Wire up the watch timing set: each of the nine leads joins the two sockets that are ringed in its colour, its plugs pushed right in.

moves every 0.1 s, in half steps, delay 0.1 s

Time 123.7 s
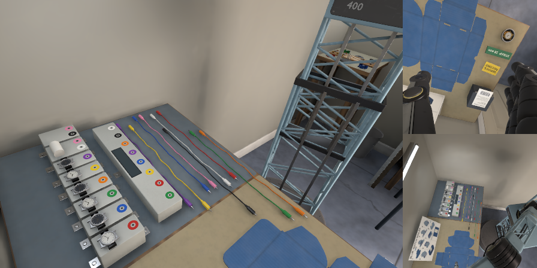C538 R620589260500600500583500445152t500408676i530590678m500590678r470590678e626424326

hold
Ri500503499r500503499
Ri500513494r500513494
Ri500520490r500520490
Ri500528482r500528482
Ri500522485r500522485
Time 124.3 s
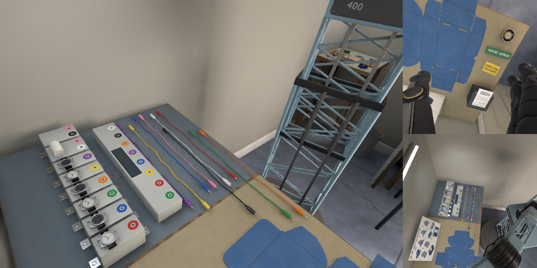C538 R620589260500600500583500445152t500408676i530605671m500590678r470605671e626424326

Ri500515489r500515489
Ri500507494r500507494
hold
Ri500502498r500502498
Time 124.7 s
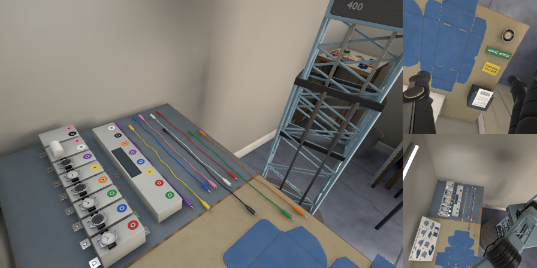C538 R620589260500600500583500445152t500407676i530623659m500590678r470623659e626424326

Ri500505496r500505496 B500500497
B500500489
Ri500502498r500502498 B500500478
R496500502 B500500466
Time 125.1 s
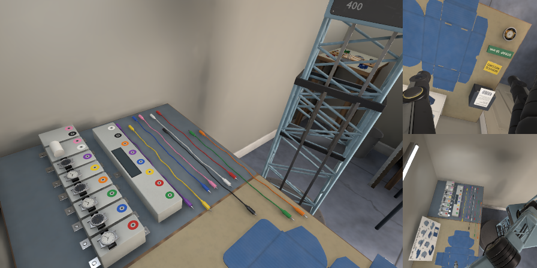C538 R617589260500600500582500443152t500407676i530625656m500590678r470625656e624424326

R494500502 B500500455
B500500446
B500500439
R498500500 B500500432
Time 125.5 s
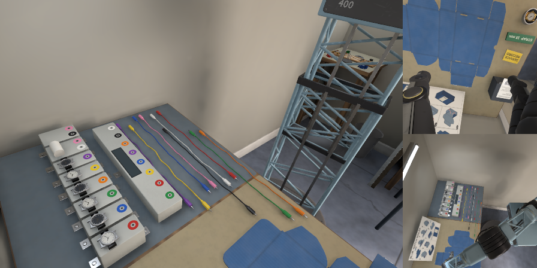C538 R591589265500600500574500433152t500407676i530625657m500590678r470625657e609424328

B500500427
B500500424
R498498502 B500500423
B500500423
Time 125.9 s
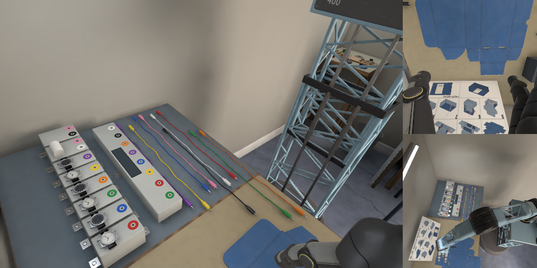C538 R552589279500600500558500418152t500407676i530625657m500590678r470625657e585424337

B500500426
B500500430
R502500499 B500500436
B500500443
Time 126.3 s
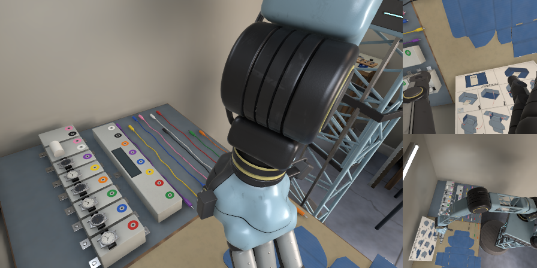C538 R518589301500600500539500408152t500407676i530625657m500590678r470625657e561424351

B500500452
R502500499 B500500461
B500500472
R503500498 B500500484
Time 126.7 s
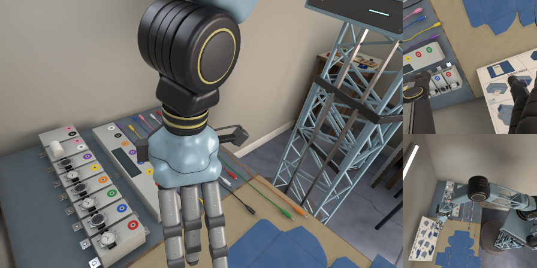C538 R500589318500600500527500404152t500407676i530625657m500590678r470625657e548424363

R505498496 B497500493
B487500493
R503498500 B472500488
B463500483
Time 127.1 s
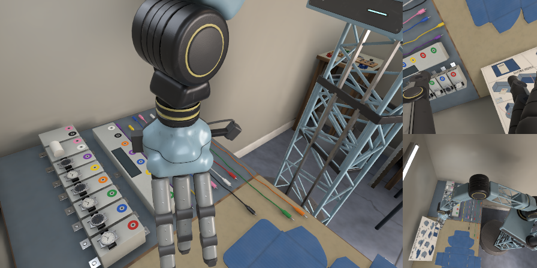C538 R499589322500600500524500403152t500407676i530625657m500590678r470625657e547424366

B465500483
B477500488
hold
hold
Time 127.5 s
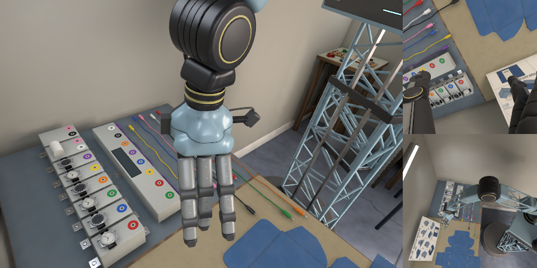C538 R507588331500600500520500402152t500407676i530625657m500590678r470625657e556424374

hold
hold
hold
hold
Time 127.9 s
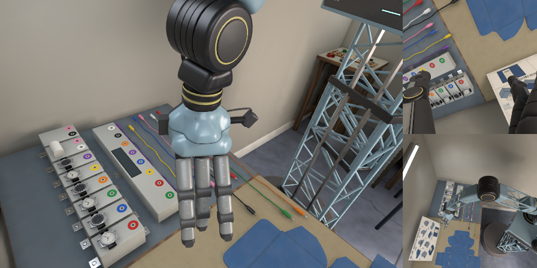C538 R507589331500600500520500402152t500407676i530625657m500590678r470625657e556424374

hold
hold
hold
hold
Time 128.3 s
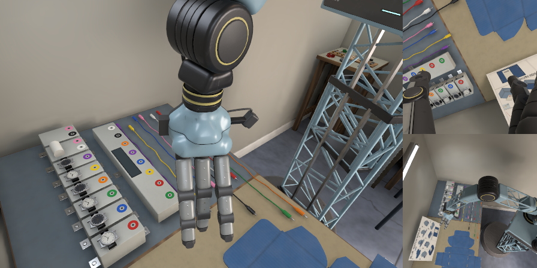C538 R507589330500600500520500402152t500407676i530625657m500590678r470625657e556424374

hold
R500498500e503502503
Re507504505
Re508506506
Re508504506
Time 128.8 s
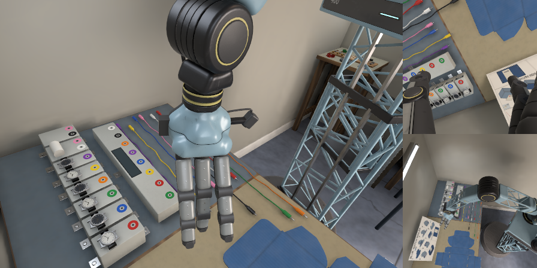C538 R507589330500600500520500402152t500407676i530625657m500590678r470625657e557425374

Re509506508
Re511508509
R500498500e512510511
Re512510511
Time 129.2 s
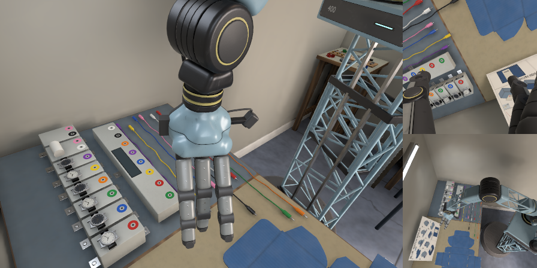C538 R506589330500600500520500402152t500407676i530625657m500590678r470625657e559426376

Re512512511
Re513512512
Re513514512
Re515516511
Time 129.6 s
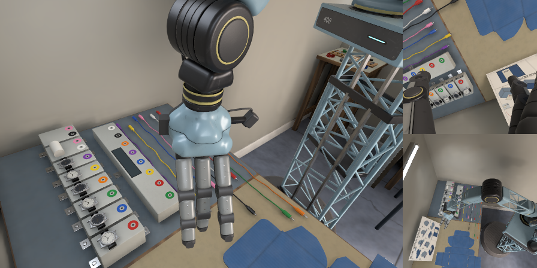C538 R507589330500600500520500402152t500407676i530625657m500590678r470625657e561429378

Re515516511
Re513516512
R498498501e513516512
Re513518512
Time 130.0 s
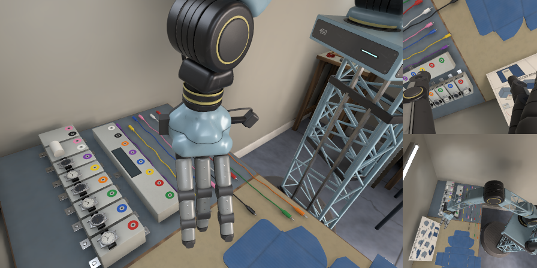C538 R507588330500600500520500402152t500407676i530625657m500590678r470625657e564432380

Re515518511
Re515518511
Re513520512
R500500500e513520512
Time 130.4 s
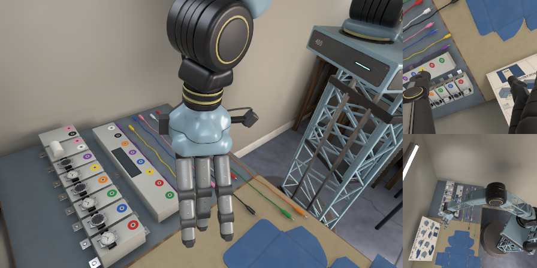C538 R506588330500600500520500402152t500407676i530625657m500590678r470625657e567436383

R501502502e512518511
Re509514508
hold
Re503508503
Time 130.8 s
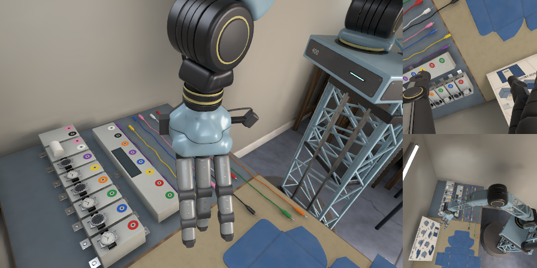C538 R507588330500600500520500402152t500407676i530625657m500590678r470625657e570439385

hold
hold
hold
hold
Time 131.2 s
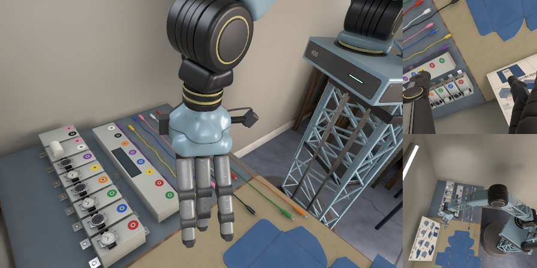C538 R507588331500600500520500402152t500407676i530625657m500590678r470625657e570440386

hold
E510498
E535492
E569485
E601478
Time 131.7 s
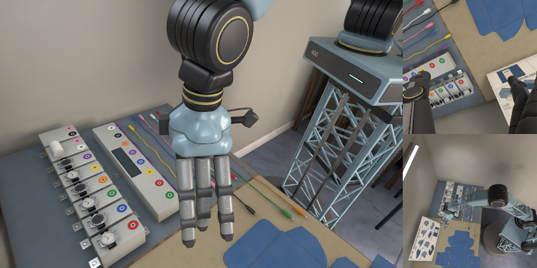C538 R507589331500600500520500402152t500407676i530625657m500590678r470625657e570440386

E620474
E621474
E603478
E569485
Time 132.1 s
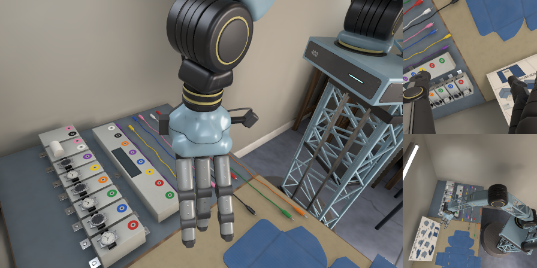C538 R507589330500600500520500402152t500407676i530625657m500590678r470625657e570440386

hold
hold
hold
hold
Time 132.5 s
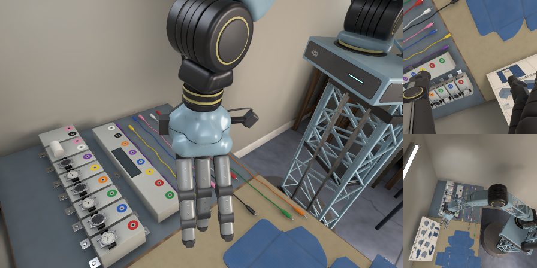C538 R507589330500600500520500402152t500407676i530625657m500590678r470625657e570440386

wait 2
R491506520t500501500m500499500
R483512542500502502500t500504500m500496500
R470522573500508504500t500508500m500492500
R464528593500512504500t500510500m500490500
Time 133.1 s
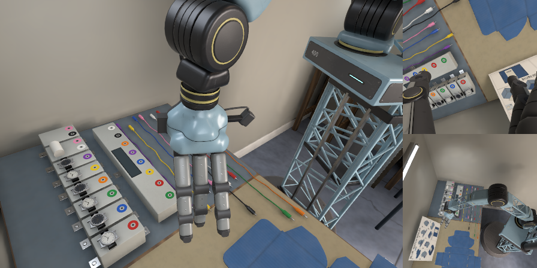C538 R505590334500600500520500402152t500409676i530625657m500589678r470625657e569440387

R459532603500516506500t500511500m500490500
R457532603498516508500t500509499m500490499
R459530603498518508500t500507499m500490499
R459530605500518508500t500506499m500489499e477504527
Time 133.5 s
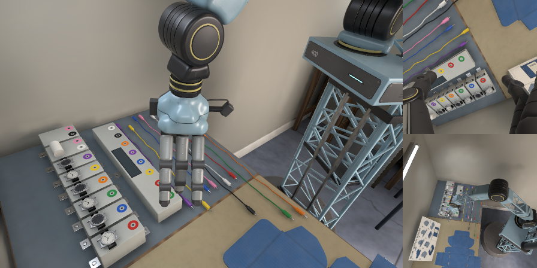C538 R497596354495600500510500400131t500421676i530625657m500576678r470625657e564439395

R457532605500520508500t500506500m500489500e477508523
R459532603500520508500t500507500m500489500
R459532605500520510500t500508500m500489500
R459532603500520510500t500509500m500489500
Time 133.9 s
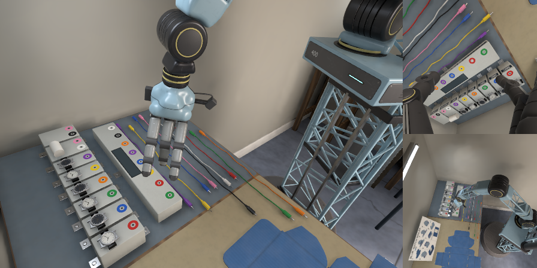C538 R488603376490599500495499400111t500428676i530625657m500562678r470625657e558440401

R459532603500522510500t500509500m500488500
R457532603500522510500t500509500m500488497
R457532605500522510500t500509500m500488491
R459530603500520510500t500509500m500489487
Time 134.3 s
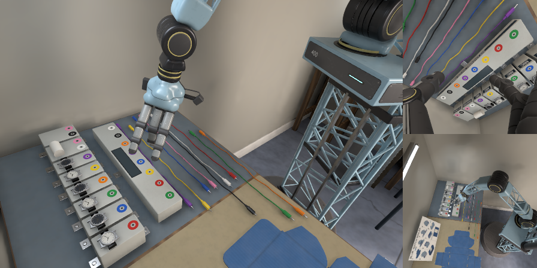C538 R479610398483599502480498402088t500437676i530625657m500548677r470625657e551443409

R459530603500520510500t500509500m500490486
R459532603500522510500t500509500m500490491
R457532603500522510500t500510495m500490495
R459532603500520510500t500511490m500490498
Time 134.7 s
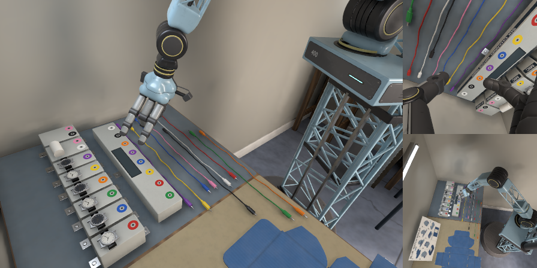C538 R470616419477597504465496406064t500447676i530625657m500534662r470625657e543448418

R459530603500520510500t500511485m500494499
R459532603500520510500t500511486m500495500
R457532603500518510500t500510490m500496500
R459534601500518508500t500508495m500497500
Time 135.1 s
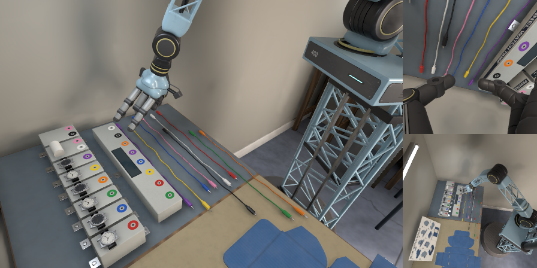C538 R461623441472596508452493413040t500462663i530625657m500525660r470625657e535454429

R459538601500518508500t500507499
R463546595500516508500t500506501
R468556577500514508500t500506501
R474562557500512506500t500502500m500498499
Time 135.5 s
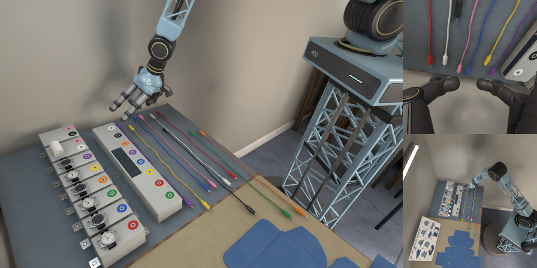C538 R453631462468594511442490419029t500470657i530625657m500522660r470625657e528464441

R487556530t500505498i500495504m500492496r500495504
R496540510500502502500t500502500i500499500m500501500r500499500
R500520498t500503499i500499501m500497499r500499501
R502506498t500501501i500503498m500504502r500503498
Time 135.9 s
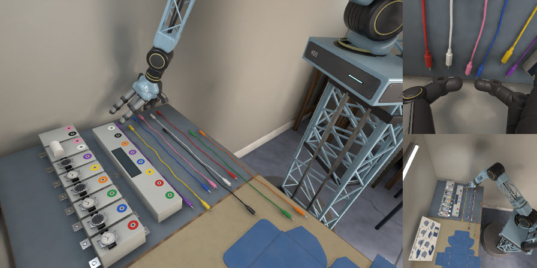C538 R449642470467593513438488423020t500475657i530622659m500518658r470622659e523474447

hold
hold
hold
R498504500
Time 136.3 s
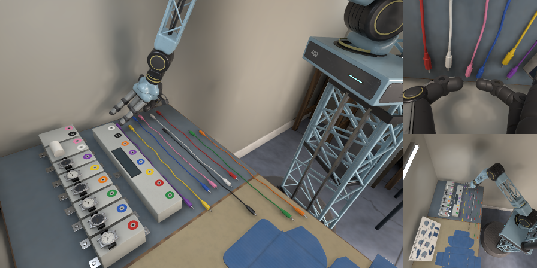C538 R450643470466593513438488423022t500476658i530625657m500521660r470625657e522475447

R498508500
R498512502
R498512502
R496510502500502500500
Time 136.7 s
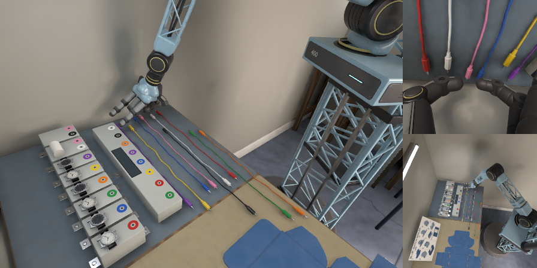C538 R449645470466593513438488423023t500476658i530625657m500522660r470625657e522476447

R496510500
R498510500
R500512500
R500512500
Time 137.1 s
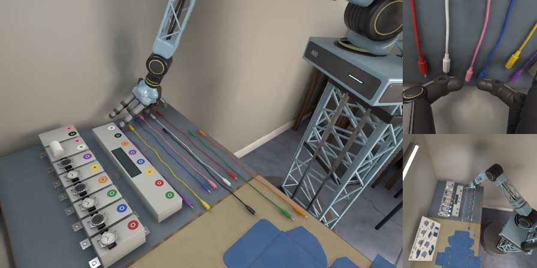C538 R449647470467593513437488423023t500476658i530625657m500522660r470625657e521478446

R500512500
R500510500
R500510500
R500508500
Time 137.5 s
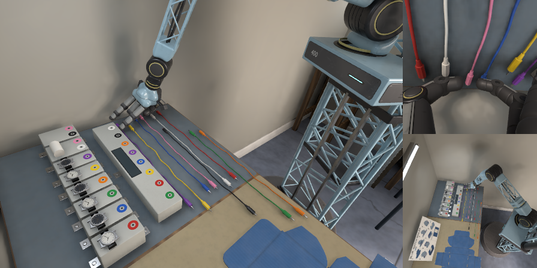C538 R448650470467593513437488423023t500476658i530625657m500522660r470625657e520480447

Rm500501501
R500500500
Rm500502501
Rm500502501
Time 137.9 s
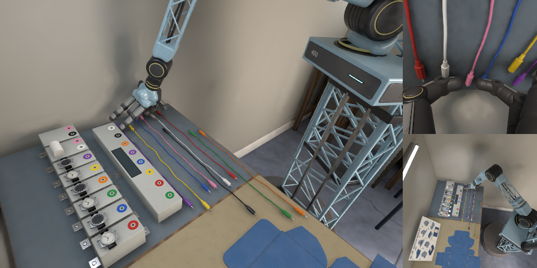C538 R448650470466593513437488423023t500476658i530625657m500522660r470625657e520481447

hold
Rt500499500
hold
Rt500503500m500499501
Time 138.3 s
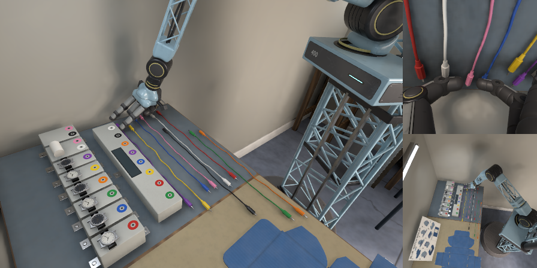C538 R448650470466593513437488423023t500476658i530625657m500522660r470625657e520481447

R502502500t500505500m500495500
hold
R500504500t500504500m500495500
Rt500503500m500495500
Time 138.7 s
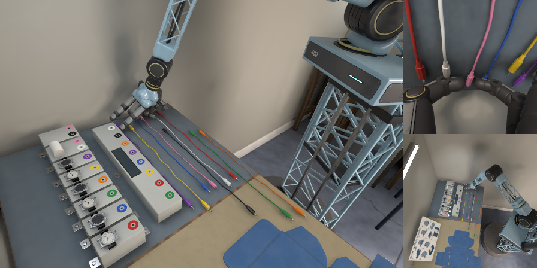C538 R449650471467593513437488423016t500479658i530625657m500518660r470625657e520481447

Rt500503500m500495500
R500502500t500503500m500496501
Rt500504500m500496501
Rt500504500m500495501
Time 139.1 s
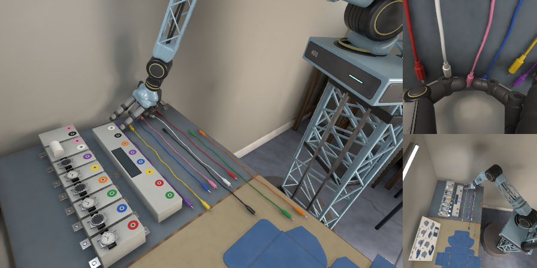C538 R449650470467593513437488423007t500482658i530625657m500513660r470625657e520481447

Rt500505500m500498500
Rt500501498m500498498
Rt500502497i500497503m500494496r500497503
Rt500504496i500492506m500491494r500492506
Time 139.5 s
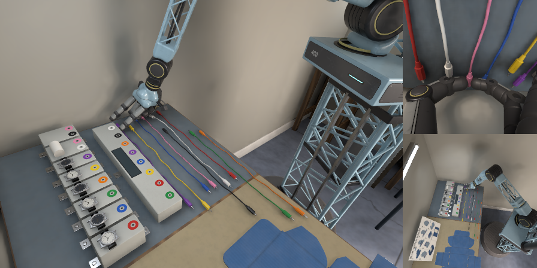C538 R449650470466593513437488423004t500484658i530625657m500512660r470625657e520481447

Ri500491508r500491508
Rt500506497i500492506m500491496r500492506
Rt500504498i500492506m500494497r500492506
Rt500503499i500492506m500496499r500492506
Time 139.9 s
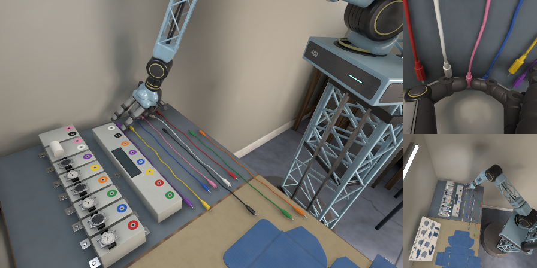C538 R449650470466593513437488423004t500483658i530615665m500511660r470615665e520481447

Rt500503498i500492505m500495497r500492505
Ri500494504m500495498r500496503
Rt500504498i500496503m500494497
Ri500493505m500493497r500497502
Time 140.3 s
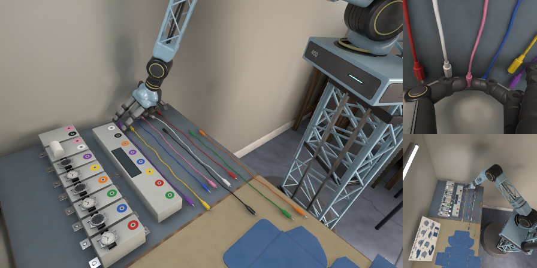C538 R448650470466593512437487423004t500483658i530612667m500511660r470608670e520481447

Rt500505497m500492496r500498501
Ri500496503
Rt500506497m500491495r500499501
Ri500497502r500497502
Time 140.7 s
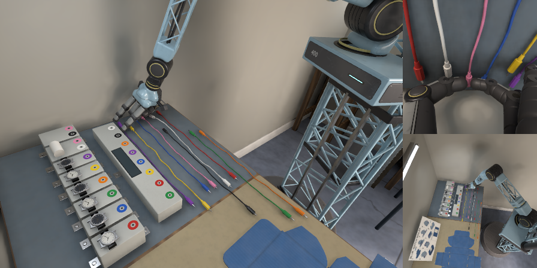C538 R448650470466593512437487423004t500483658i530611668m500511660r470606672e520481448

Rr500498501
Rr500502499
Rr500501499
Rt500507496m500490494
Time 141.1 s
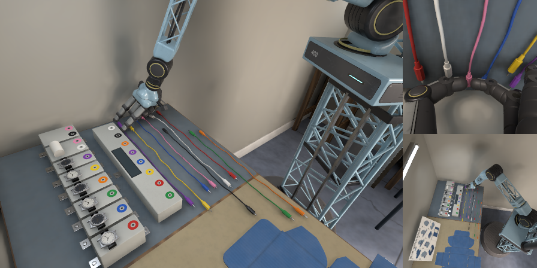C538 R449650470466593512437487423004t500483658i530612668m500511660r470606672e520481448

R500498500t500512493i500499501m500481488r500503498
R500490502t500519488m500471479r500501499
R500474502t500521486i500498501m500469476r500499501
R500456500t500519488i500496502m500473481r500496502
R504428500t500516490i500495503m500477485r500493504
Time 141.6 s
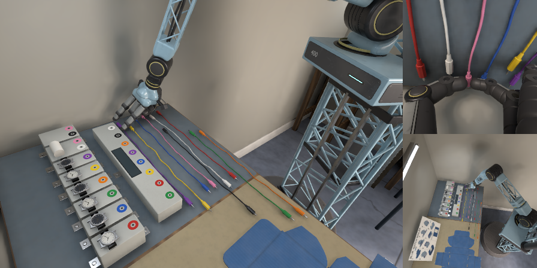C538 R449648470466593513437488423004t500483659i530610669m500510660r470606671e521479447

R510402502t500513492m500482489r500496502
R526388505i500503498m500481489r500496502
R546390507t500515490i500506497m500478486r500498501
R566402512498510504500t500518489m500475483r500499500
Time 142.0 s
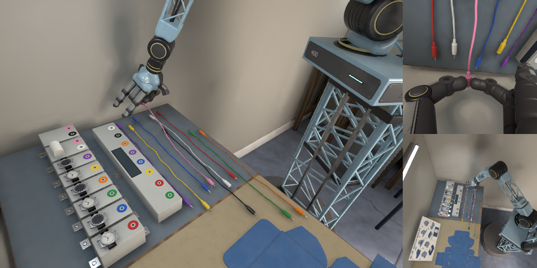C538 R451630471466593513437488423004t500483659i530601675m500510660r470600675e528463447

R580414514496524508500t500520487m500472480r500499500
R592428514494534512500t500522485i500501499m500470477
R600436515492540514500t500522483i500498501m500468474r500498501
R604442519490544516500i500497502r500497501
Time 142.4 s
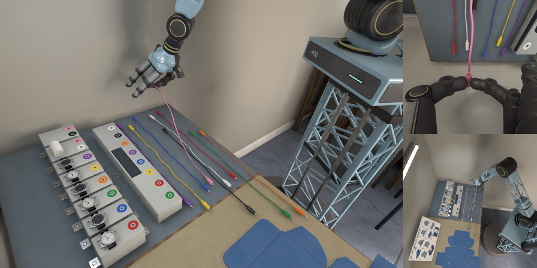C538 R467611473463591515428482433003t500484660i530606671m500510661r470598675e541444446

R604442519490546518500i500496502
R604444519489548520500e568436508
R604444517487548522500e572438520
R602444517485548522500i500498501r500499500e573442522
